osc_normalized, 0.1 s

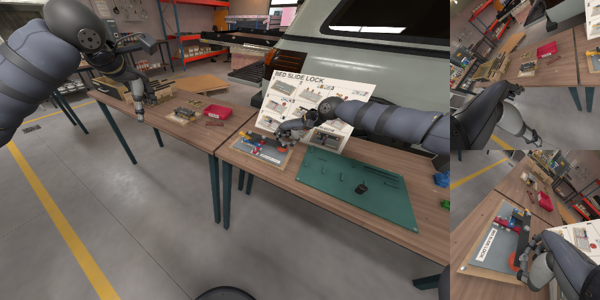R 629 -291 44, 0 0 -100, 77 64 0, 5, tips 18 32 107, 18 60 108, 7 45 64, -10 43 57, -22 42 52. L 574 203 249, 0 0 -100, -100 0 0, 96, tips 15 12 123, 21 -106 124, 4 -106 125, -13 -107 122, -28 -104 102. Base. Camera 134 -5 452, 75 -5 -66, -6 -100 0

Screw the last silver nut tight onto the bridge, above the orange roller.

[-0.003, -0.003, -0.001, -0.001, 0.014, -0.177, 1.00, 0.000, 0.000, 0.000, 0.000, 0.000, 0.000, 0.000, 0.000, 0.000, 0.000, 0.000, 0.000, 0.000, 0.000, 0.000, 0.000, 0.000, 0.000, 0.000, 0.000, 0.000, -1.00, 0.000, 0.000, 0.000, 0.000, 0.000, 0.000, 0.000, 0.000, 0.000, 0.000, 0.000, 0.000, 0.000, 0.000, 0.000, 0.000, 0.000, 0.000]
